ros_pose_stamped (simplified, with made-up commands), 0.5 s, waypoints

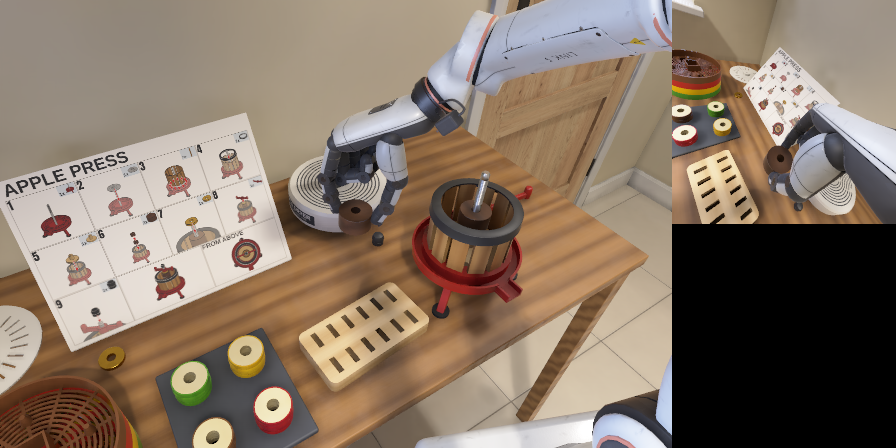R 504 201 220, -14 11 -98, 51 86 2, 29, tips 21 32 176, 21 100 178, 9 64 89, -14 60 80, -31 59 73. Base. Camera -38 317 711, 72 -11 -69, -15 -99 0
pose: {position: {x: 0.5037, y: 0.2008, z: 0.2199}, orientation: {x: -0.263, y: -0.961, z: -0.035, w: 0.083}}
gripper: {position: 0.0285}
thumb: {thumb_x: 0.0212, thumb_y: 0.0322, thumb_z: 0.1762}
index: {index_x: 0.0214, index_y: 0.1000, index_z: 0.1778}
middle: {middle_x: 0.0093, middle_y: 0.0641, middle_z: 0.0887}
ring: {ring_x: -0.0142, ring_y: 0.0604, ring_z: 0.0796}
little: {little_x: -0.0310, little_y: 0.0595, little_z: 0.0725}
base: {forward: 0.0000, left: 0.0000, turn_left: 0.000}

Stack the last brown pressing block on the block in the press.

pose: {position: {x: 0.5192, y: 0.0207, z: 0.3010}, orientation: {x: -0.264, y: -0.961, z: -0.025, w: 0.084}}
gripper: {position: 0.0131}
thumb: {thumb_x: 0.0225, thumb_y: 0.0507, thumb_z: 0.1723}
index: {index_x: 0.0235, index_y: 0.0822, index_z: 0.1739}
middle: {middle_x: 0.0093, middle_y: 0.0642, middle_z: 0.0886}
ring: {ring_x: -0.0144, ring_y: 0.0608, ring_z: 0.0792}
little: {little_x: -0.0304, little_y: 0.0594, little_z: 0.0726}
